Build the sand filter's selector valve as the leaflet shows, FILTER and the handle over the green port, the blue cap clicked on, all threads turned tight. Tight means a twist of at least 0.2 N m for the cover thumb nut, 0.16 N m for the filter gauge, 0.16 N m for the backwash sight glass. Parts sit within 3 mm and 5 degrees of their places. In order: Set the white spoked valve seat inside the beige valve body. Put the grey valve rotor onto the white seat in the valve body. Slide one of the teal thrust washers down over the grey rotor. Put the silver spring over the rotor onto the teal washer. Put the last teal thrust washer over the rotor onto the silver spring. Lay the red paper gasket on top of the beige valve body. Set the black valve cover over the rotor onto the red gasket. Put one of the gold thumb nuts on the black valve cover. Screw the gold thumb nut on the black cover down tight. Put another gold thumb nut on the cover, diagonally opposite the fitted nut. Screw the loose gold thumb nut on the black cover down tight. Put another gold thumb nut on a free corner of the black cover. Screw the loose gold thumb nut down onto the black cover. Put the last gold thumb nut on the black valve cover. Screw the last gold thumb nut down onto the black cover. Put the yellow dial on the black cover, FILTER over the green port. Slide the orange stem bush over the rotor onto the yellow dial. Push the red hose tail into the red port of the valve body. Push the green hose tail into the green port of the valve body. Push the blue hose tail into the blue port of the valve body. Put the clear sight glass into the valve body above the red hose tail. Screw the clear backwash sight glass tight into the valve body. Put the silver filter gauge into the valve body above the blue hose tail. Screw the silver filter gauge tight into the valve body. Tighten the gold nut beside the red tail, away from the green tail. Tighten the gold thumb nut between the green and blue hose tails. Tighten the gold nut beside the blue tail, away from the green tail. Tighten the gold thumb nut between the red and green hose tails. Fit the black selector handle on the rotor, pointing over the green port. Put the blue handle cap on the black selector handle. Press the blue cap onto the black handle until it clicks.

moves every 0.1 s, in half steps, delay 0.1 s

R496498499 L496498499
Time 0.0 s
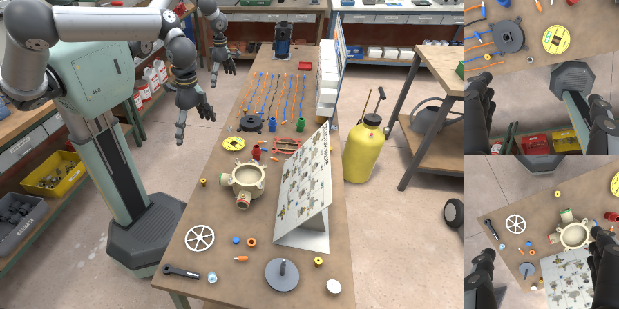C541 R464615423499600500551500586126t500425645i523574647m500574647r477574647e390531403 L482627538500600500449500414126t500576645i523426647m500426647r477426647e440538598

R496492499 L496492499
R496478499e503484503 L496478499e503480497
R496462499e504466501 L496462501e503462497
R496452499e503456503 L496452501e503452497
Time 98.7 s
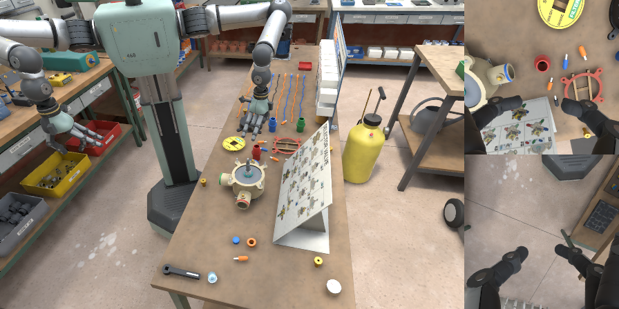C541 R350639431500600500597500525036t500472645i523599633m500526647r477601631e288547465 L523663489499600500549500587047t500534629i523397629m500469630r477397629e544567554

L567560561500438500500
L569560559498438499500
L572558558499438498500
L575554553501438498500e495506526
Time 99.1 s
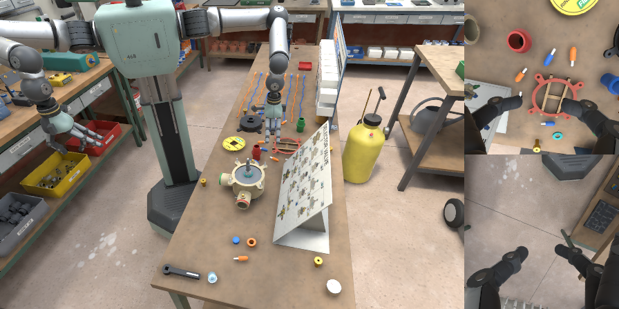C541 R350639431500600500597500525036t500472645i523599633m500526647r477601631e288547465 L538677502499600500503500600047t500534629i523397629m500469630r477397629e544575568

L585546545500438500500e497500512
L594536535498438499500
L601526524501438498500
L606516515501438498500
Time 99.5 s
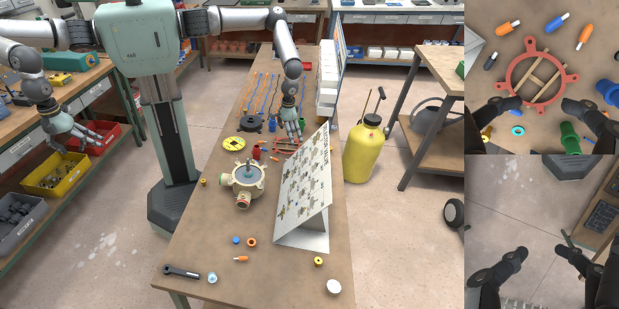C541 R350639431500600500597500525036t500472645i523599633m500526647r477601631e288547464 L557688511499600500458500591047t500534629i523397629m500469630r477397629e543576572

L606510507499438498500e506502452
L609508503499436498500e504508443
L603506502501440498500e501514434
L597506502501444498500
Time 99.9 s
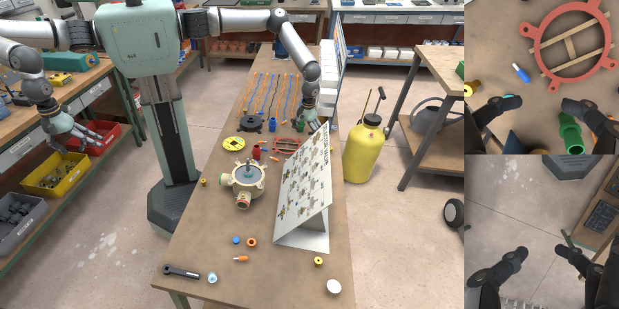C541 R351639431500600500597500525036t500472645i523599633m500526647r477601631e288547464 L580691513499600500421500561047t500534629i523397629m500469630r477397629e544576563

L582508503499452498500
L565512503499462498500
L538520504501478498500
L514524502
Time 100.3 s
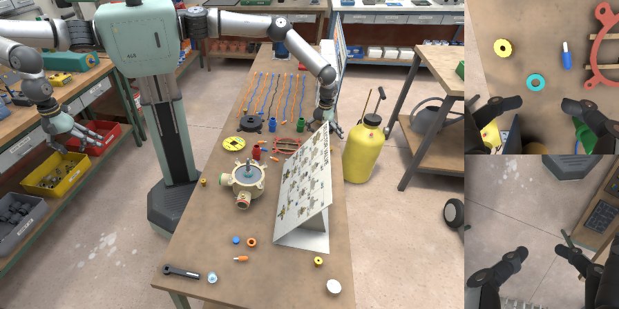C541 R351639431500600500597500525036t500472645i523599633m500526647r477601631e288547465 L598694514499600500404499529047t500534629i523397629m500469630r477397629e544581548

L504516501
L499504502
hold
hold
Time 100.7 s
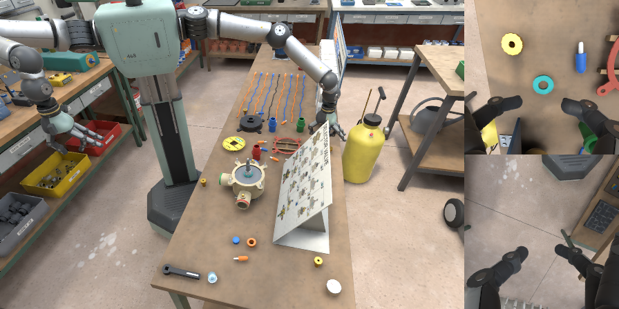C541 R351639431500600500597500525036t500472645i523599633m500526647r477601631e288547465 L600698513499600500403499526047t500534629i523397629m500469630r477397629e543585544

hold
hold
L496496501
L494494500
hold
